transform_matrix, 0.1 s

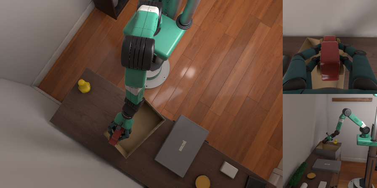R 639 171 171, 78 3 -63, 4 -100 0, 31, tips 18 -23 145, 18 24 145, -18 24 145, -18 -24 145. Camera 489 229 1140, -10 -7 -99, -53 85 0
matrix: 0.629 0.040 0.777 0.639 0.025 -0.999 0.031 0.171 0.777 0.000 -0.629 0.171; gripper: 0.031; thumb: 0.018 -0.023 0.145; index: 0.018 0.024 0.145; middle: -0.018 0.024 0.145; ring: -0.018 -0.024 0.145

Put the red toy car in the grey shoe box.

matrix: 0.622 -0.152 0.768 0.638 -0.096 -0.988 -0.118 0.195 0.777 0.000 -0.629 0.164; gripper: 0.017; thumb: 0.018 -0.001 0.135; index: 0.018 -0.009 0.130; middle: -0.018 -0.009 0.130; ring: -0.018 0.009 0.130
